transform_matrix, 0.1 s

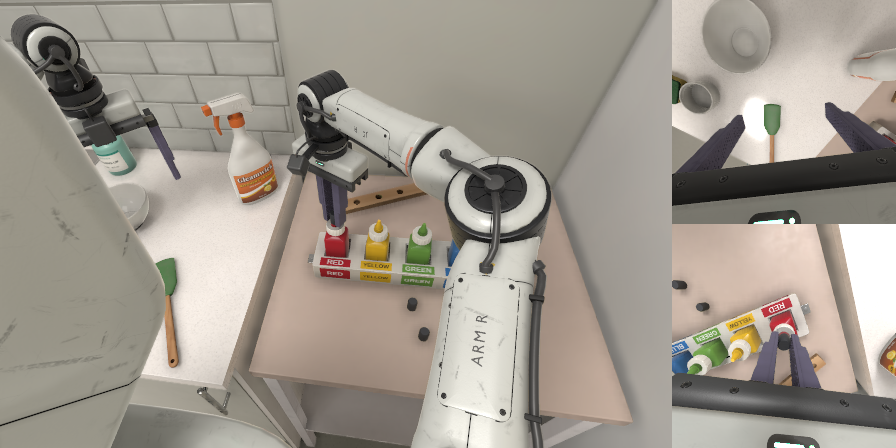R 568 -103 1009, 0 0 -100, 52 85 0, 18. L 538 262 1098, 0 0 -100, 64 -77 0, 128. Base. Camera 98 -192 1538, 64 12 -76, 12 -99 -6
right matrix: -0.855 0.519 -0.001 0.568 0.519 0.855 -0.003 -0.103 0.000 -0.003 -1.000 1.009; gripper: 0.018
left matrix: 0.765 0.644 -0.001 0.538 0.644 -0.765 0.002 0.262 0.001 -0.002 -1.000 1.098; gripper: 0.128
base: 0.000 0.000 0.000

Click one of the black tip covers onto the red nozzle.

right matrix: -0.855 0.519 -0.001 0.567 0.519 0.855 0.000 -0.102 0.001 -0.001 -1.000 1.015; gripper: 0.007
left matrix: 0.765 0.644 0.000 0.537 0.644 -0.765 0.002 0.262 0.002 -0.002 -1.000 1.098
